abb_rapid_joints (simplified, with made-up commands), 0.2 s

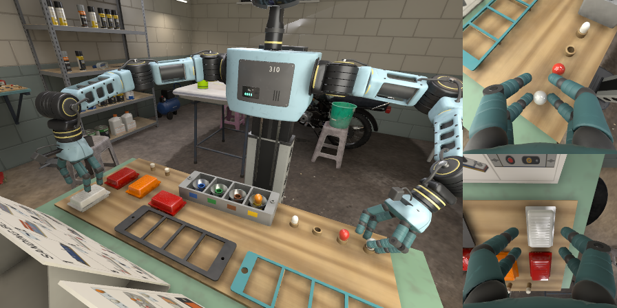R joints 83 45 -89 58 -92 84 -77, 585 -365 85, 0 0 -100, 1 -100 0, 63, tips 19 -40 131, 19 40 131, -19 40 131, -19 -40 131. L joints 100 103 -123 106 -60 49 -162, 395 394 53, 34 -52 -79, -84 -55 0, 24, tips 19 20 131, 19 -20 131, -19 -19 131, -19 20 131. Torso joints 727. Base. Camera 878 236 464, -81 -37 -47, -43 90 4
T_ROB_R: MoveAbsJ [82.7,44.9,-88.6,58.5,-92.5,83.9,-77.1], v10, fine, tool0;
T_ROB_R: g_MoveTo 63.1;
T_ROB_R: Set_thumb [18.6,-39.7,130.9];
T_ROB_R: Set_index [18.6,39.6,131.2];
T_ROB_R: Set_middle [-18.6,39.7,130.9];
T_ROB_R: Set_ring [-18.6,-39.9,131.0];
T_ROB_L: MoveAbsJ [99.5,102.7,-122.6,106.3,-59.9,49.2,-162.2], v10, fine, tool0;
T_ROB_L: g_MoveTo 23.8;
T_ROB_L: Set_thumb [18.6,20.1,130.8];
T_ROB_L: Set_index [18.6,-19.9,131.2];
T_ROB_L: Set_middle [-18.6,-18.9,131.3];
T_ROB_L: Set_ring [-18.6,20.3,131.1];
Set_torso [727.4];
Set_base [0.0,0.0,0.0];

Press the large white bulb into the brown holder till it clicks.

T_ROB_R: g_MoveTo 63.5;
T_ROB_R: Set_thumb [18.6,-39.9,130.9];
T_ROB_R: Set_index [18.6,39.9,131.2];
T_ROB_R: Set_middle [-18.6,40.1,131.0];
T_ROB_R: Set_ring [-18.6,-40.4,131.0];
T_ROB_L: g_MoveTo 12.3;
T_ROB_L: Set_thumb [18.6,14.7,129.3];
T_ROB_L: Set_index [18.6,-11.0,128.2];
T_ROB_L: Set_middle [-18.6,-10.1,128.3];
T_ROB_L: Set_ring [-18.6,11.4,128.1];
Set_base [-0.1,0.0,0.0];
